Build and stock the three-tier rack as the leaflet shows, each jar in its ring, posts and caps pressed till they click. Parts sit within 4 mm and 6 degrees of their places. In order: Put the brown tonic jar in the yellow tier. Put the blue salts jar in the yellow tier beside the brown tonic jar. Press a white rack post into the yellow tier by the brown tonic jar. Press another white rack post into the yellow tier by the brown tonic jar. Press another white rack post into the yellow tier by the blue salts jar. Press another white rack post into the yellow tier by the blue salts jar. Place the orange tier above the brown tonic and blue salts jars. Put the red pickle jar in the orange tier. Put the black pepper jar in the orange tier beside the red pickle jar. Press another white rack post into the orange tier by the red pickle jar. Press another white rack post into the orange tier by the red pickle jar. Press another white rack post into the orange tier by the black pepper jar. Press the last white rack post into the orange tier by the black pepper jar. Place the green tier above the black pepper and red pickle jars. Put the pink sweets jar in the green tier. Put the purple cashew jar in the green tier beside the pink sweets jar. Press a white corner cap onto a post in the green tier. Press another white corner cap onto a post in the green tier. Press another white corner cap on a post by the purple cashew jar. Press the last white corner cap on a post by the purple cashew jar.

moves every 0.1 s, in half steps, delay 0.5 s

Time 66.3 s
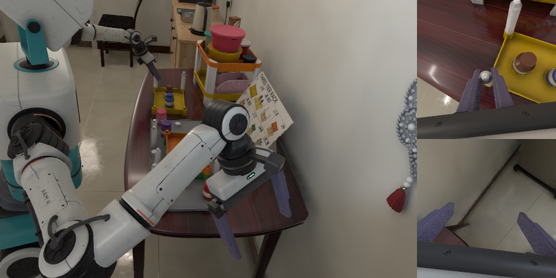C535 R542632355541591490424527441128e465608321 L457692645541586529558500418021e378618573

L501504502
hold
hold
hold
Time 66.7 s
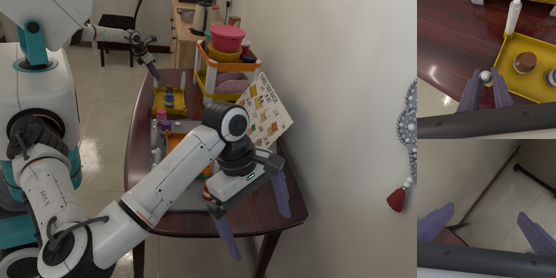C535 R542632355541591490424528441128e465608321 L457693645541586529558500418021e379618573

hold
L499504498500500500515
hold
hold
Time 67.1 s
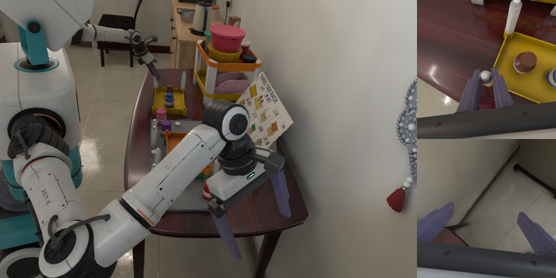C535 R542632355541591490424527441128e465608321 L457693645541586529558500418021e378618573

L499504498
hold
L498490501
L500476500
L500452500
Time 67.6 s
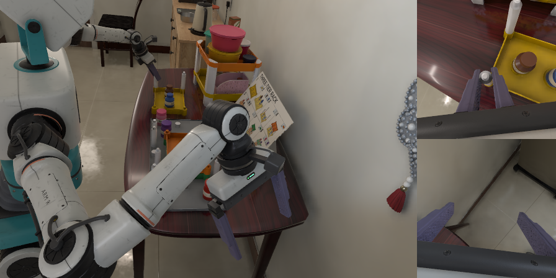C535 R542632355541591490424527441128e465608321 L457693645541587529558500418035e378618573

L500430500500500500504
L500428496
L502438489
L504452460498498501500
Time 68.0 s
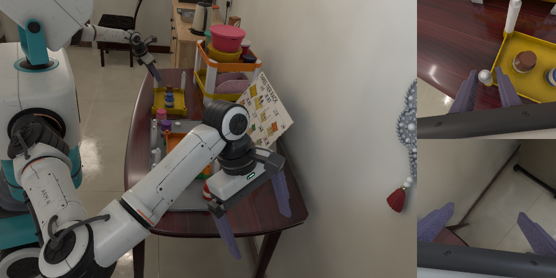C535 R542632356541591489424527441128e465608321 L457692645541587529558500418036e377617573

L507462427496496501500
L508472399497494503500
L510480383497492503500
L512486376495490504500
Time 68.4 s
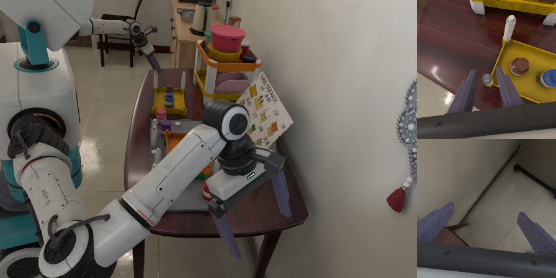C535 R542632355541591489424527441128e465608321 L457678644541586529558500418040e374613573

L511492374493488505500
L513498372493486505500e506490500
L513506372494486507500e518488502
L513510372494488507500e533488503
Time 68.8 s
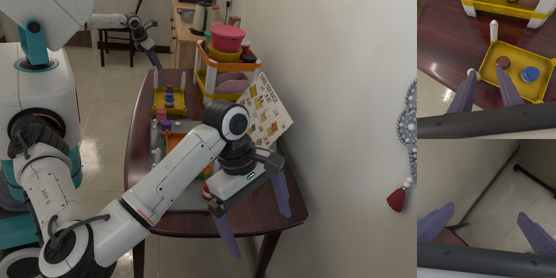C535 R542632355541591489424527441128e465608321 L458670627539587530561500420040e364611573

L514516371491488505500e546488502
L515518373491486505500e552484502
L515520373494486507500
L515522373494488507500
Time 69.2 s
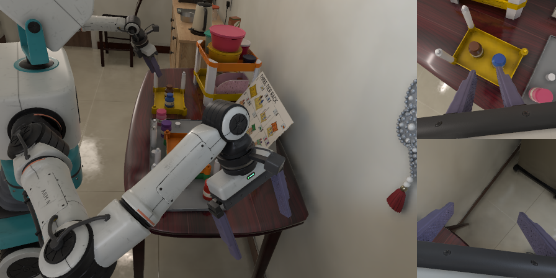C535 R542632355541591489424527441128e465608321 L461668599533589530568500427040e364609573

L514526376493488505500
L514528386495490504500
L513532402495492504500e577496484
L509530431e555498486
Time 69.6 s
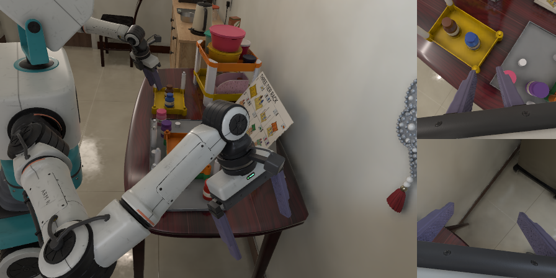C535 R542632355541591489424527441128e465608321 L463671572527592530575499434040e376606573

L503526463498498501500
L501518485
hold
hold
